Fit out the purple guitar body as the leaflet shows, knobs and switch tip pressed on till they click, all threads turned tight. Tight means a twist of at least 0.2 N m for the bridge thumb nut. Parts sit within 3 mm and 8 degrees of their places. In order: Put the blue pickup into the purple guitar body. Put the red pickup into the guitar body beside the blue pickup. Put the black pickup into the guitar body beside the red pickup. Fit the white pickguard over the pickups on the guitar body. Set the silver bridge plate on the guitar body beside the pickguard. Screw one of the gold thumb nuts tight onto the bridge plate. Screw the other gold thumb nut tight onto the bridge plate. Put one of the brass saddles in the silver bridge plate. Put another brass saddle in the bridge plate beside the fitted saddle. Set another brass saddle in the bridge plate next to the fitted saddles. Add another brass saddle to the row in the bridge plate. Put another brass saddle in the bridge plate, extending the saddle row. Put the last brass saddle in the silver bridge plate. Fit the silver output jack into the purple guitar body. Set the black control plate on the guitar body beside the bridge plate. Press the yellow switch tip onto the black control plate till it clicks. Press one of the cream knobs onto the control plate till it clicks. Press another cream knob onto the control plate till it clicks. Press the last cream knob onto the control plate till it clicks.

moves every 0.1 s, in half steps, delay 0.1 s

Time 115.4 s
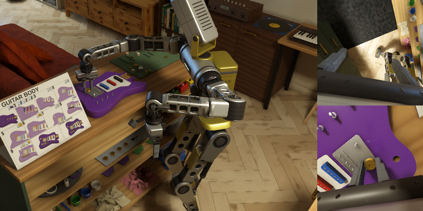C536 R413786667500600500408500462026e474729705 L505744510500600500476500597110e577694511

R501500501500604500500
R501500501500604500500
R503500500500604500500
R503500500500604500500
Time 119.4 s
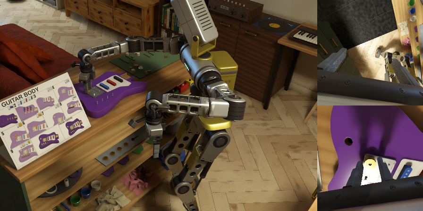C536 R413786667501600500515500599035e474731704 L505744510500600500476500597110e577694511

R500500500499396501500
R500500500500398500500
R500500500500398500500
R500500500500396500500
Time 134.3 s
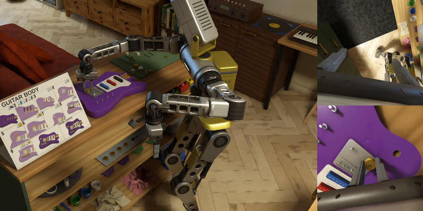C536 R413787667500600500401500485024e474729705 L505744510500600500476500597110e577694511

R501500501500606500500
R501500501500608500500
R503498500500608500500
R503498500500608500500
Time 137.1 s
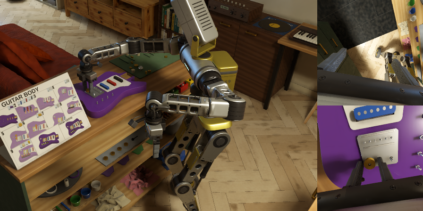C536 R413787667500600500580500440035e474733704 L505744510500600500476500597110e577694511

R499500501500400500500
R500500500500398500500
R500500500500398500500
R501500501500396500500
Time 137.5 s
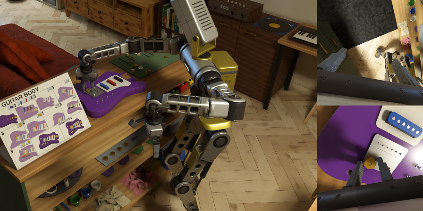C536 R413787666500600500600500505035e474732704 L505744510500600500476500597110e577694511

R501500501500396500500
R500500500500398500500
R500500500500398500500
R500500500500398500500
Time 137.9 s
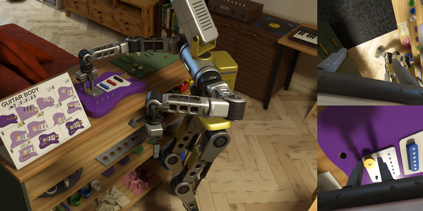C536 R413787667500600500567500574035e474731705 L505744510500600500476500597110e577694511

R499500501500398500500
R500500500500398500500
R500500500499398499500
R500500500500396500500
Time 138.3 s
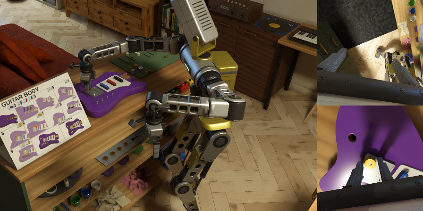C536 R413787667500600500496500600035e474731705 L505744510500600500476500597110e577694511

R500500500500396500500
R500500500500398500500
R500500500500398500500
R500500500500398500500
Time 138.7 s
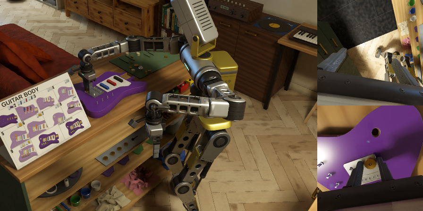C536 R413787667500600500427500568035e474730705 L505744510500600500476500597110e577694511

R500500500500398500500
R500500500500398500500
R500500500500396500500
R500500500499404499500
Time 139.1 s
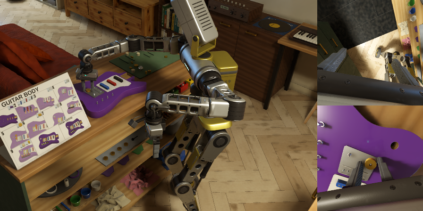C536 R413787667500600500400500497035e474729705 L505744510500600500476500597110e577694511

R500500500499440499500
hold
hold
R500500500500500500465
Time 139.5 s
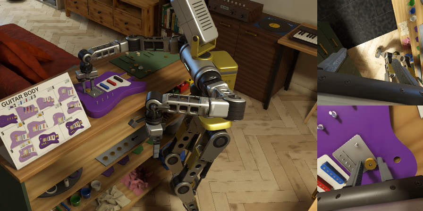C536 R413787667500600500412500452035e474729705 L505744510500600500476500597110e577694511

hold
R500500500
hold
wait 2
R500500500500546500500
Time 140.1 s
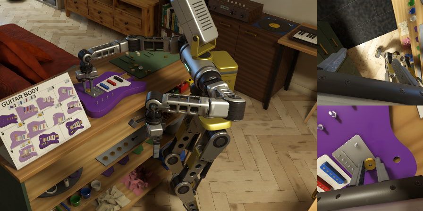C536 R413787667500600500412500452026e474729705 L505744510500600500476500597110e577694511

R500500500500594500500
R500500500501610499500
R500500500501610499500
R500500500500610500500
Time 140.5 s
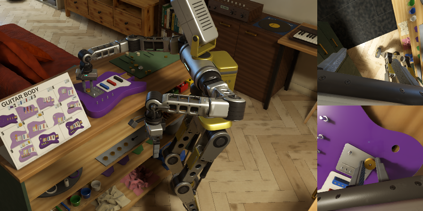C536 R413787667500600500400500506026e474729705 L505744510500600500476500597110e577694511

R501500501500610500500
R503500500500610500500
R503500500500610500500
R503500500500610500500
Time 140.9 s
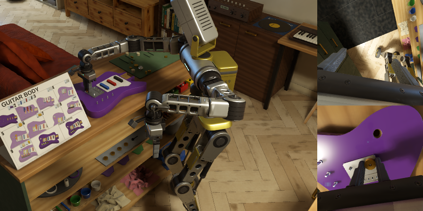C536 R413787667500600500437500578026e474730705 L505744510500600500476500597110e577694511

R503500500501610499500
R503500500501608499500
R501498499500608500500
R503498497500610500500
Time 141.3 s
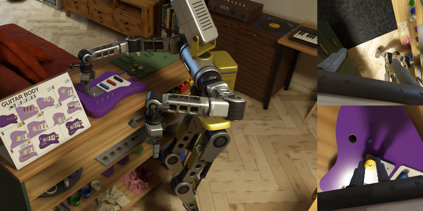C536 R413787667500600500515500599026e474731705 L505744510500600500476500597110e577694511

R503498497500610500500
R503498497500610500500
R503498497500610500500
R503498497500610500500
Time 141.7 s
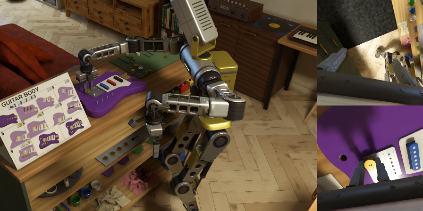C536 R413787667500600500584500555026e474731705 L505744510500600500476500597110e577694511

R502498496499602499500
R501498499499564499500
R501498501500524500500
hold
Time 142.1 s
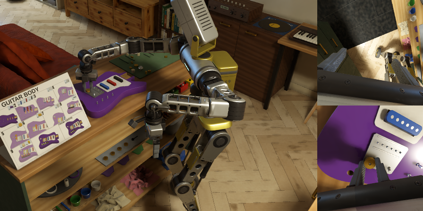C536 R413787666500600500599500490024e474732704 L505744510500600500476500597110e577694511

R501500501
R501500501500506500500
R501500501500532500500
R501500501500558500500
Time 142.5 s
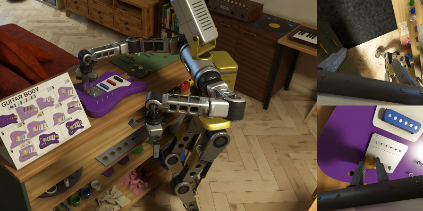C536 R413787666500600500599500486024e474732704 L505744510500600500476500597110e577694511

R501500501501546499500
hold
hold
R501500501500504500510
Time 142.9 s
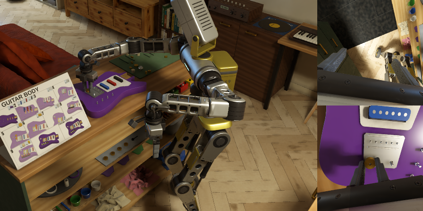C536 R413787666500600500592500461024e474732704 L505744510500600500476500597110e577694511

hold
hold
hold
R500500500
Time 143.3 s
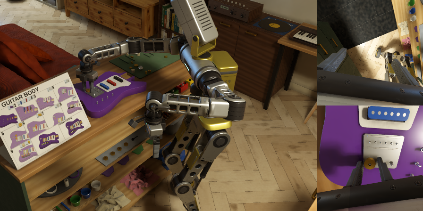C536 R413787667500600500591500459034e474733704 L505744510500600500476500597110e577694511

hold
hold
R500482500
R501464501500498500500
R507454510500490500500
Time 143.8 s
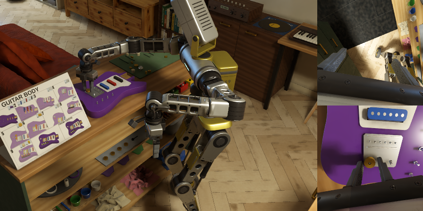C536 R413784667500600500591500459034e474732704 L505744510500600500476500597110e577694511

R513458520500482500500
R520470531500474500500
R526486541500466500500
R528494542499464499500
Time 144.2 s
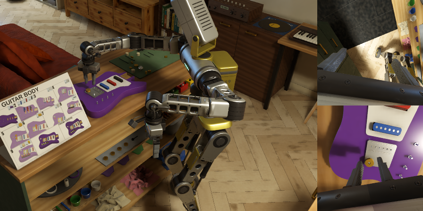C536 R416776672500600500597500474034e475729711 L505744510500600500476500597110e577694511

R528494542499464499500
R529494541500464500500
R529494544500464500500
R529492544501462499500
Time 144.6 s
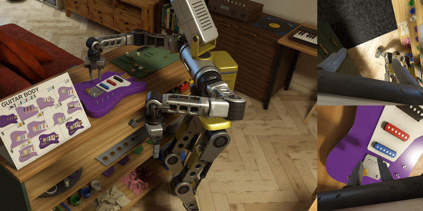C536 R423775681500600500600500502034e480729722 L505744510500600500476500597110e577694511

R528492542501462499503
R528496542500464500500
R528498542500464500500
R528498542499464499500
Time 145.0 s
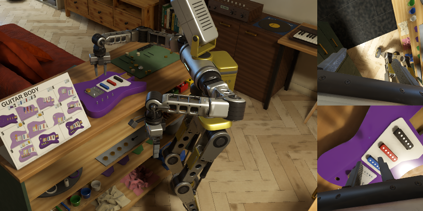C536 R429774691500600500595500530037e486728732 L505744510500600500476500597110e577694511

R528500542499464499500
R529500544500464500500
R529500544500464500500
R528500542500464500500
